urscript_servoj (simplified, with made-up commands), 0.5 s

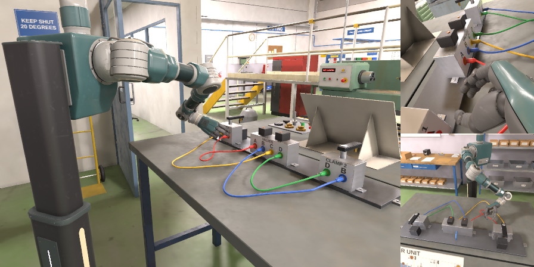R joints 80 21 -117 67 -130 104 28, 639 -272 93, 62 -54 -57, -67 -74 -3, 28, tips 15 25 124, 24 68 125, 6 68 126, -10 40 66, -22 39 60. Torso joints 809. Base. Camera -547 -608 415, 90 36 -26, 36 -93 -2
servoj([1.3983, 0.3605, -2.0455, 1.1611, -2.2644, 1.8190, 0.4811])
rq_move(180)
set_thumb([0.015, 0.025, 0.124])
set_index([0.024, 0.068, 0.125])
set_middle([0.006, 0.068, 0.126])
set_ring([-0.010, 0.040, 0.066])
set_little([-0.022, 0.039, 0.060])
set_torso([0.809])
set_base([0.000, 0.000, 0.0000])

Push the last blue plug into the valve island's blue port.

servoj([1.4035, 0.3805, -2.0458, 1.1898, -2.2664, 1.8219, 0.4930])
set_thumb([0.015, 0.025, 0.125])
set_index([0.024, 0.068, 0.126])
set_base([0.039, 0.052, 0.0025])
